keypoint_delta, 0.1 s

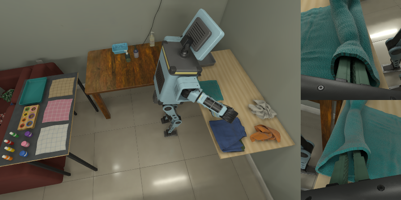R 500 1362 912, -13 51 85, 83 -42 37, 11. L 465 1372 1115, 13 52 -84, -91 40 10, 5. Base. Camera 2207, -3 83 55, 100 4 0

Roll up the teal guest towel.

R502495489499500501499500501 L500500500504498500496502500 B500500500
